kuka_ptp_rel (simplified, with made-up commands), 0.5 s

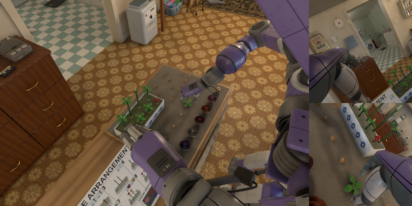R joints 74 57 -92 118 20 -52 52, 431 -160 50, 9 -14 -99, 86 50 0, 31, tips 14 15 124, 15 79 125, 6 43 74, -10 40 66. L joints 104 116 -52 124 125 -52 -6, 343 350 502, 40 -27 -88, -83 29 -47, 96, tips 15 12 123, 21 -106 124, 4 -106 125, -13 -107 122. Torso joints 486. Base. Camera 223 503 909, 33 -52 -78, -88 -46 -7

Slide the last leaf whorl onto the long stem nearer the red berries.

R: PTP_REL {A1 -2.35, A2 -1.21, A3 -0.07, A4 -3.22, A5 -2.46, A6 2.26, A7 0.66}
R: GRIP(19.7)
R: SET_thumb({thumb_x 0.3, thumb_y 8.2, thumb_z 0.1})
R: SET_index({index_x 0.0, index_y -8.6, index_z 0.1})
